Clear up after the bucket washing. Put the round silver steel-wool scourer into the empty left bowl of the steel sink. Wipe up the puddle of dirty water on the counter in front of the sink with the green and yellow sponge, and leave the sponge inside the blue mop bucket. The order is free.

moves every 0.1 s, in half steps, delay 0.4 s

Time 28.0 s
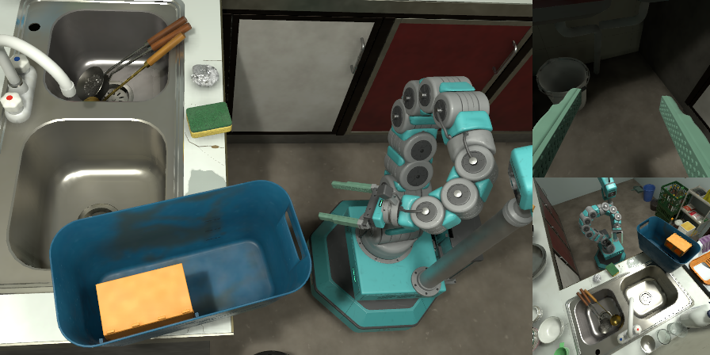C562 R564774378420550534539500592080e628721410

hold
R498496501
R498484501e500484500
R500468500e500466500
R500454500e500456500
R500446503e500456503
R500452503e500458503
R500460500e502460499
R499462498e500460497
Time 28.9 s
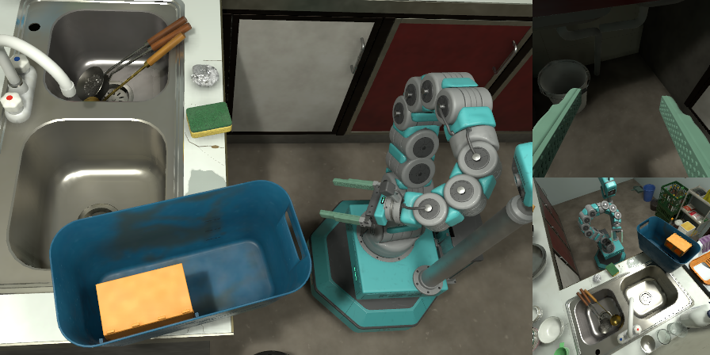C562 R564769378420549534539500592080e628717410

R498460501e500460500
R498460501e500460500
R500462500e500460500
R500466500e502460499
R498478501e503470498
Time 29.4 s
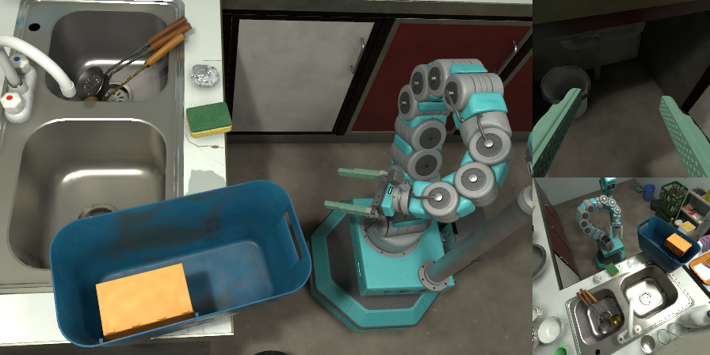C562 R564755378420549534539500592080e628704411

Re502488499
hold
hold
hold
hold
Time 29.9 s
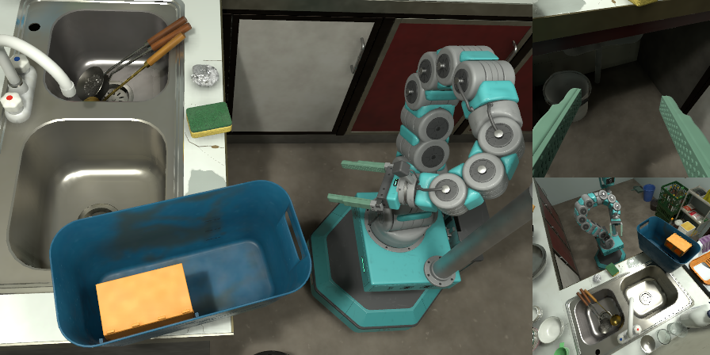C562 R564748378420549534539500592080e628695410

R490496507500500503500e510502507
R479492518498500507500e528508514
R458486534496500511500e553518520
R443480543494500515500
R441478547497502512500e501512534
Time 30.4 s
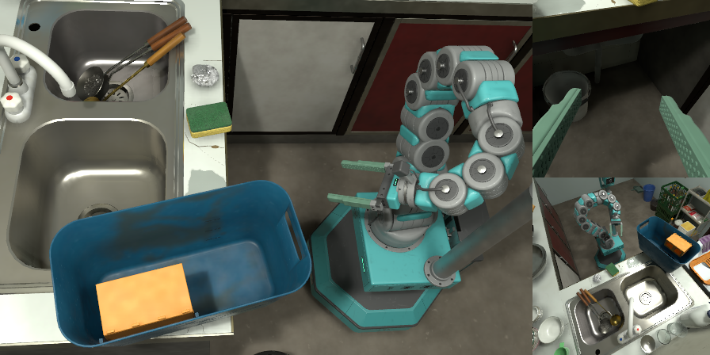C562 R563748378420549534539501592080e629696411

R444482542498502507500e463506538
R446486538498502504500e452508539
R451486535497502500500e461508532
R456488531498504494500e475504517
R459490529501504492500
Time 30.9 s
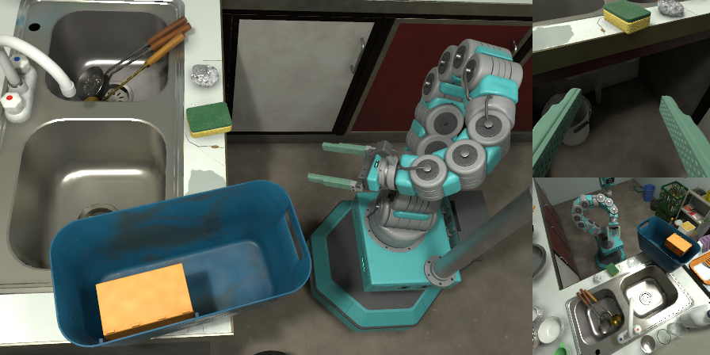C562 R549744389416542535541507591080e633699418

R459490529503504490500
R454488535499506486500
R443488543499510476500e455484497
R436490548499510468500e442476489
R436492548496510465500e438474484
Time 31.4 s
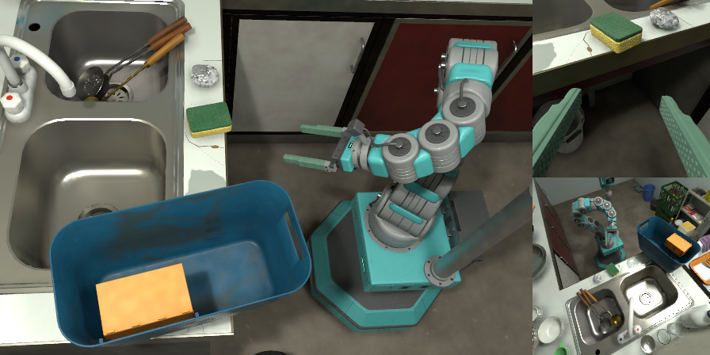C562 R537741397420547538545504589080e625699422

R436492548492508466500e430478488
R435494547489508468500e428478482
R432494546487506472500e432476474
R428494547486504478500e429484479
R423494554486504485500
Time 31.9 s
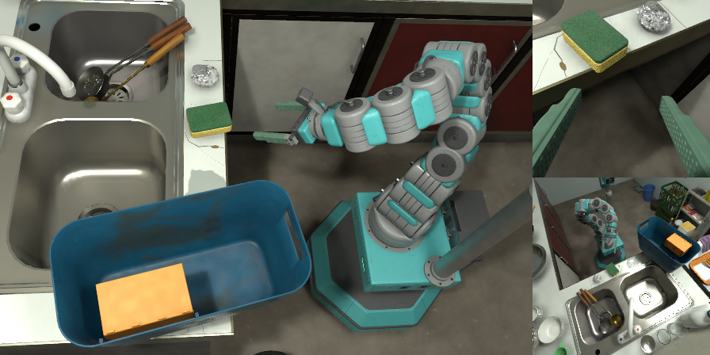C562 R523739409439567542552494585080e612695420

R419498559488504497500
R417500560492504506500
R422500559500504513500
R434500555506504518500
R455500539505504516500
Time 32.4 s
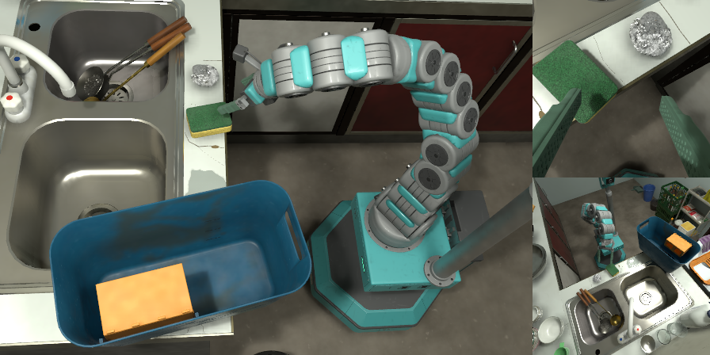C562 R501738425458584533556495583080e587692417

R473496521504502512500
R488494507
hold
R502496499
hold
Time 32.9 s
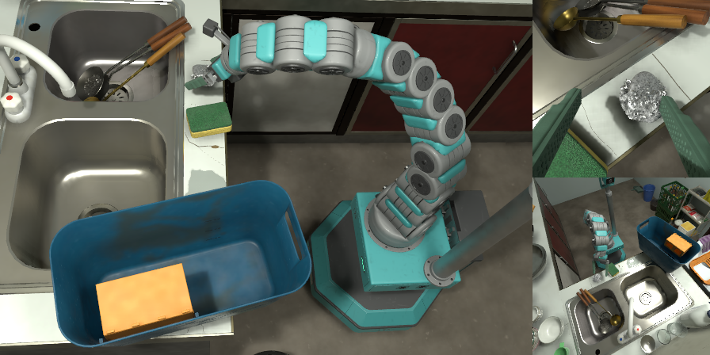C562 R486739438452580536559500581080e579696418

hold
hold
hold
R503496500
hold
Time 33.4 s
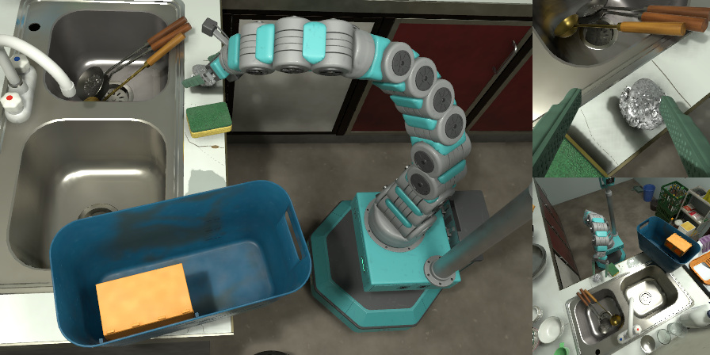C562 R485739438450578537559500581080e579696418

hold
R503500500
R504504509
R508510521
R512522536
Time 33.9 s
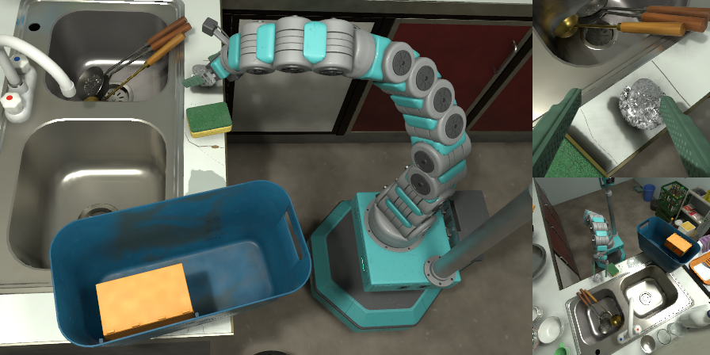C562 R485738438450578537559500581080e579696418

R514534545
R509544536
R502544519500500500460
R498536507500500500460e500524520
R498528501500500500460
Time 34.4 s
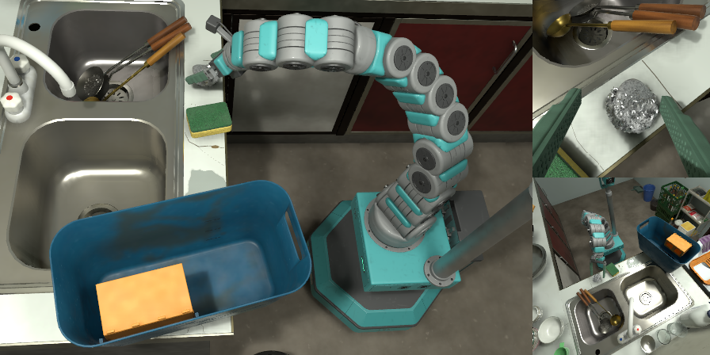C562 R487743445450578537559500581080e582698425

R500514500
R501502502500500500460
R501498502500500500468
hold
R503498500
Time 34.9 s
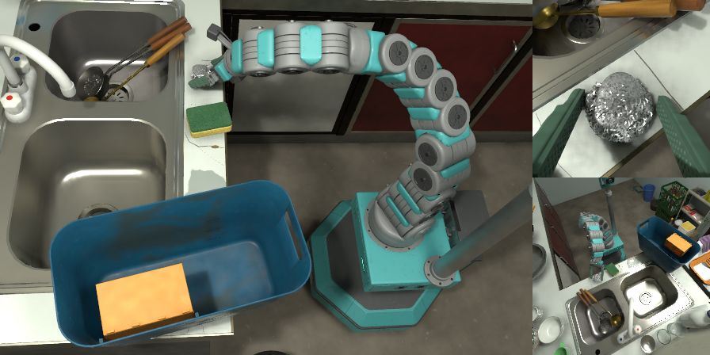C562 R487752447450578537559500581068e582703429

hold
hold
hold
hold
hold
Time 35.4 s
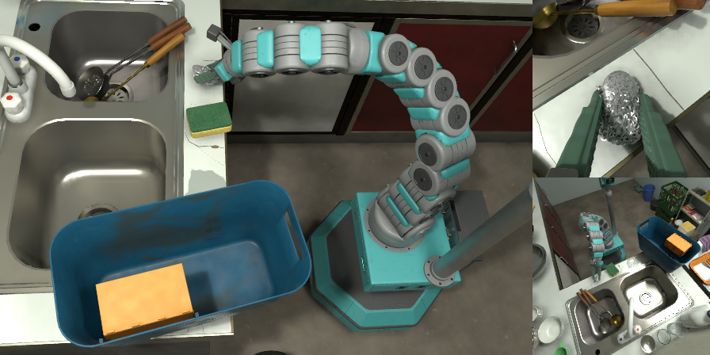C562 R487753447450578537559500581033e582703429

R499488498
R499472496
R496452491
R493440488
R494448489
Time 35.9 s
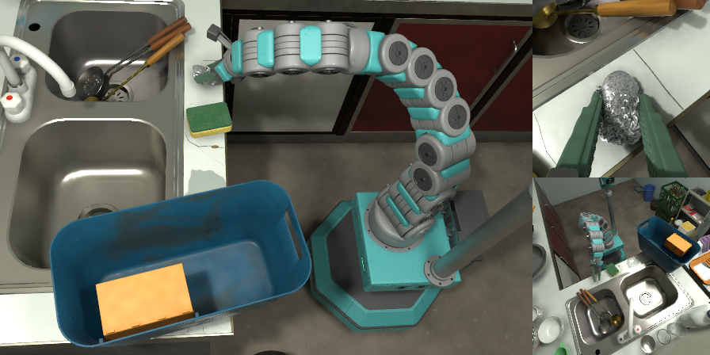C562 R487752448450578537559500581033e582703429

R498464494
R499482498
R500494500
hold
hold
